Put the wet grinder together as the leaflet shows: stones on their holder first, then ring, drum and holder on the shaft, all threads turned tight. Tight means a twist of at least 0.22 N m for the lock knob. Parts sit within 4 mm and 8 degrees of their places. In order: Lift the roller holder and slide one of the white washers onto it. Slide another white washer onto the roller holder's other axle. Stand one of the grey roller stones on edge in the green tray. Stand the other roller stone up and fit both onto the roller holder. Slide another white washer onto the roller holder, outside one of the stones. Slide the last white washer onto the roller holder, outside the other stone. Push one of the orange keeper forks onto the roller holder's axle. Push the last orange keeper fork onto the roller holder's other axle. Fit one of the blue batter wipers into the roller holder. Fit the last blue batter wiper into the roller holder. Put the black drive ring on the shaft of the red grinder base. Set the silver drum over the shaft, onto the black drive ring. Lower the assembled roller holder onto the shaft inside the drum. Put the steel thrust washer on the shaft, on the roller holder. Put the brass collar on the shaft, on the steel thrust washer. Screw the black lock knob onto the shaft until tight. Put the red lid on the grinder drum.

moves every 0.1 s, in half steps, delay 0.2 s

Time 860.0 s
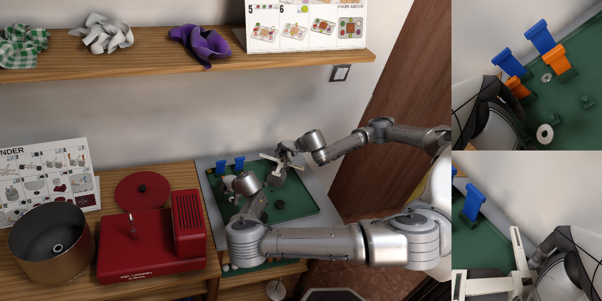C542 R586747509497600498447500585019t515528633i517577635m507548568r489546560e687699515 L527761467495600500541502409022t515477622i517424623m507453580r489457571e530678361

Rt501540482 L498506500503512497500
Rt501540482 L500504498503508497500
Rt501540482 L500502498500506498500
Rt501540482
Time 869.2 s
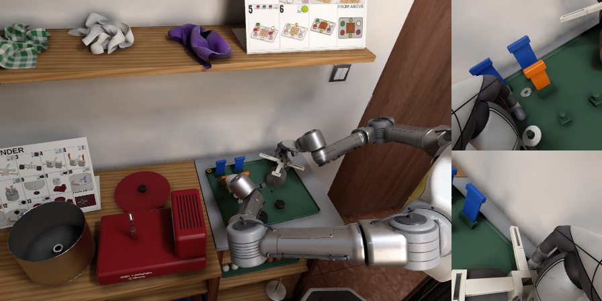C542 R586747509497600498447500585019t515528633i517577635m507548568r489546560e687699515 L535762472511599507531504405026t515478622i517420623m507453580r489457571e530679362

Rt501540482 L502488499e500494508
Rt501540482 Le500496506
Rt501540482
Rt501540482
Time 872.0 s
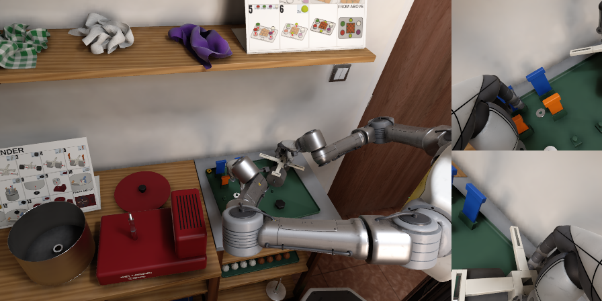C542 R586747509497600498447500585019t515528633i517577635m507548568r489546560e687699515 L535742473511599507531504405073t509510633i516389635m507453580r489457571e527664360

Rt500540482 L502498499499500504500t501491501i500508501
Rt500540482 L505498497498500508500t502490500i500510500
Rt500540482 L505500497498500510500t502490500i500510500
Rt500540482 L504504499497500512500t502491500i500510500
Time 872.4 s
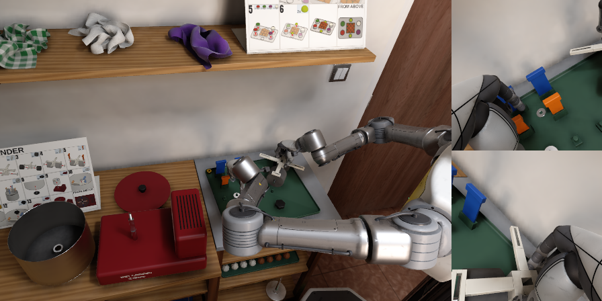C542 R586747509497600498447500585019t515528633i517577635m507548568r489546560e687699515 L535742473508599506531504405059t510500634i516398636m507453580r489457571e527664361

Rt500540482 L504506499495500513500t502491500i500510500
Rt500540482 L505508497495500513500t502490500i500511500
Rt500540482 L505510497495500513500t502490500i500511500
Rt500540482 L504512499494500515500t502490500i500506500
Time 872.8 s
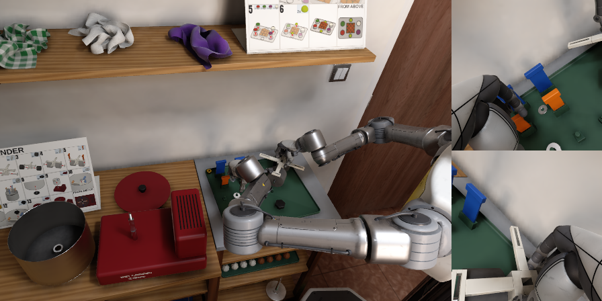C542 R586747509497600498447500585019t515528633i517577635m507548568r489546560e687699515 L535744473500600503531503405041t512489634i516411635m507453580r489457571e527666363

Rt500540482 L502512499496500516500i500505500
Rt500540482 L503514497496500516500t500499500i500504500
Rt500540482 L505516497495500513500t500499500
Rt500540482 L504516499495500513500t500502500i500501500
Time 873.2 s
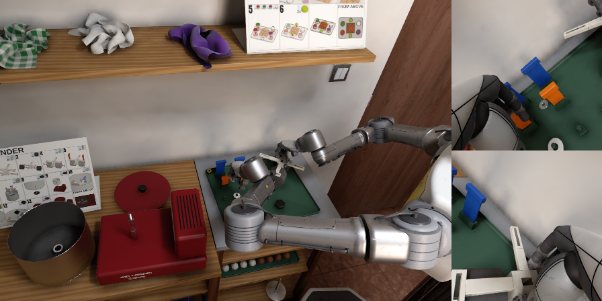C542 R586747509497600498447500585019t515528633i517577635m507548568r489546560e687699515 L535748473488599499530503405028t514480634i517419636m507453580r489457571e528669366

Rt500540482 L504516499494500515500t500496499i500505499m500500499r500500499e508508525
Rt500540482 L507516498494500515500t500499500i499500500m500499500r500500501e508508525
Rt500540482 L504516499497500514500t500498500i500503500m500499500r500501500e509512523
Rt500540482 L504516499497500514500i500498500m500500501r500500501
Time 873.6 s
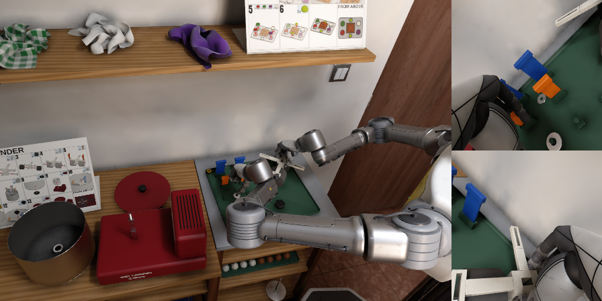C542 R586747509497600498447500585019t515528633i517577635m507548568r489546560e687699515 L535752473478597495530502405025t514478634i516421635m507453580r489457571e530671370

Rt500540482 L503516497494500515500
Rt500540482 L503516497494500515500
Rt500540482 L504516499495500513500
Rt500540482 L504516499497500514500
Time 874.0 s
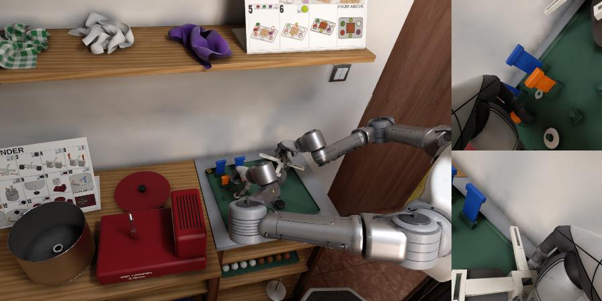C542 R586747509497600498447500585019t515528633i517577635m507548568r489546560e687699515 L535756473468594491530501405025t514478634i517420635m507453580r489457572e532673374

Rt500540482 L504514499497500514500
Rt500540482 L503510497498500510500
Rt500540482 L503506497499500506500
Rt500540482 L503502497499500504500
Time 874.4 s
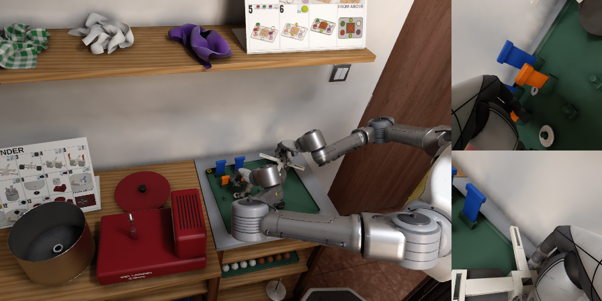C542 R586747509497600498447500585019t515528633i517577635m507548568r489546560e687699515 L535759473461591489530501405025t514478634i517420635m507453580r489457572e534676377

Rt500540482
Rt500540482
Rt500540482
Rt500540482
Rt500540482 L503502497
Rt500540482 L503508497
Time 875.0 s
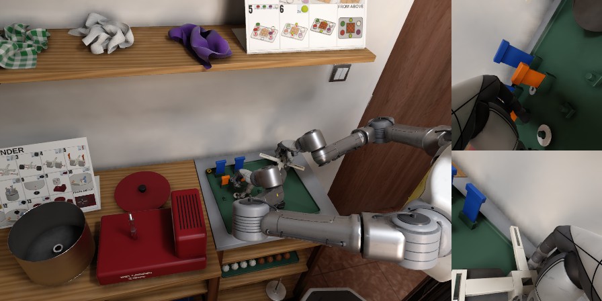C542 R586747509497600498447500585019t515528633i517577635m507548568r489546560e687699515 L535760473460591488530501405025t514478634i517420635m507453580r489457572e534677378

Rt500540482 L505516497502500500500
Rt500540482 L505522497504500501500
Rt500540482 L505520497504500501500t501496500i500504500
Rt500540482 L505514497
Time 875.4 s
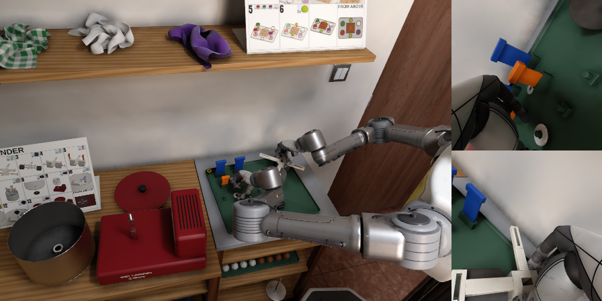C542 R586747509497600498447500585019t515528633i517577635m507548568r489546560e687699515 L535762473459591489530502405025t514478634i517420635m507453580r489457572e535680378

Rt500540482 L503506497t501496500
Rt500540482 L503500497502500500500t501496500i500504500
Rt500540482
Rt500540482 Lt501496500i500504500
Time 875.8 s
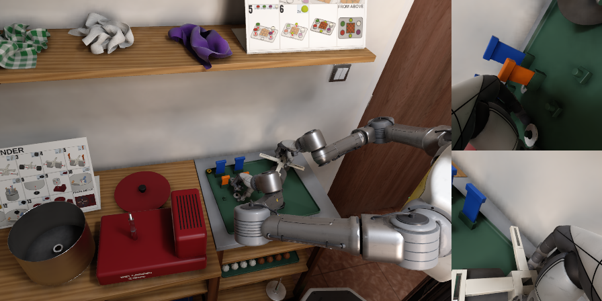C542 R586747509497600498447500585019t515528633i517577635m507548568r489546560e687699515 L536765473459591490530503405020t514475634i517424635m507453580r489457572e536682377

Rt500540482 Lt501495500i500504500
Rt500540482
Rt500540482 Lt501494500i500504500
Rt500540482 Lt501493500i499499500
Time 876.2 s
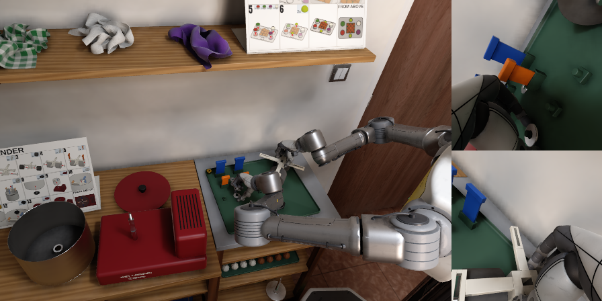C542 R586747509497600498447500585019t515528633i517577635m507548568r489546560e687699515 L536765473459591490530503405017t515474635i517428635m507453580r489457572e536682377

Rt500540482
Rt500540482 Lt501492499
Rt500540482 Lt502491499
Rt500540482 Lt502490499
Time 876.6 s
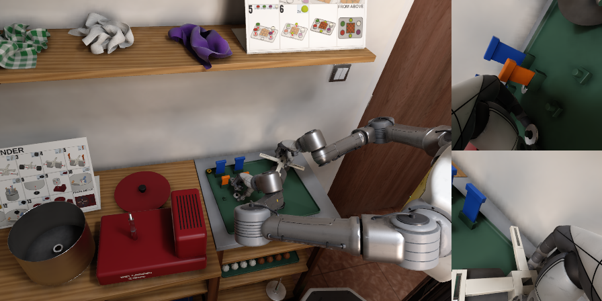C542 R586747509497600498447500585019t515528633i517577635m507548568r489546560e687699515 L536765473459591490530503405016t515472635i516427635m507453580r489457572e536682377

Rt500540482
Rt500540482 Lt502491499
Rt500540482 Lt501493498i500503499r500500499
Rt500540482 Lt501489497i501508498m500500498r500500498
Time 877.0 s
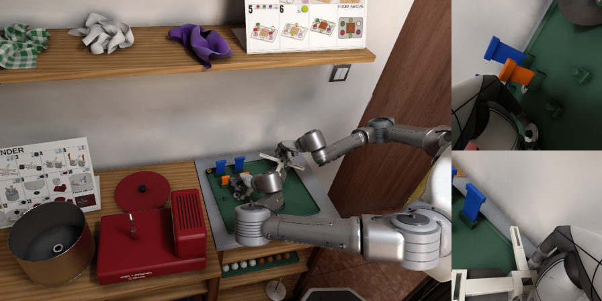C542 R586747509497600498447500585019t515528633i517577635m507548568r489546560e687699515 L536765473459591490530503405013t515469636i516427636m507453580r489457572e536682377

Rt500540482 Lt502486496i502511498m500500496r500500497
Rt500540482 Lt501486496r500500497
Rt500540482 Lt501486496m500500497r500500497
Rt500540482 Lt502486496m500500497r500500497
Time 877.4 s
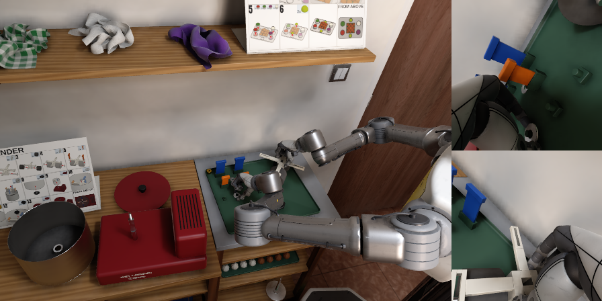C542 R586747509497600498447500585019t515528633i517577635m507548568r489546560e687699515 L536765473459591490530503405011t515468635i517429635m507453577r489457569e536682377

Rt500540482 Lt501486496m500500497r500500497
Rt500540482 Lt501487496m500500497r500500497
Rt500540482 Lt501487497m500500497r500499497
Rt500540482 L501496496
